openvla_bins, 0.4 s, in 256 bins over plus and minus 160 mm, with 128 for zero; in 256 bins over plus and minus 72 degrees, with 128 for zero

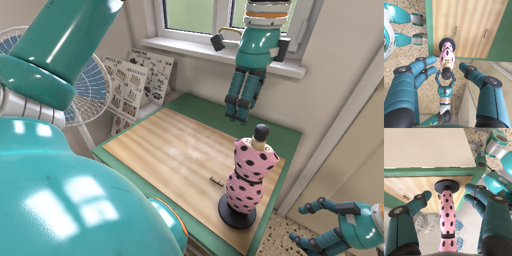R 265 232 413, -46 45 77, -56 52 -64, 64, tips 0 -41 145, 12 40 147, -12 40 147. L 108 -38 347, 1 78 63, 58 -52 63, 43, tips 0 30 145, 12 -30 147, -12 -30 147. Base. Camera 564, -1 -78 -63

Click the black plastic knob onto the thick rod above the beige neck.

128 128 128 128 128 128 131 128 128 128 128 128 128 128 128 128 71 102 161 128 128 128 88 128 128 128 128 128 128 128 128 128 128 128 128
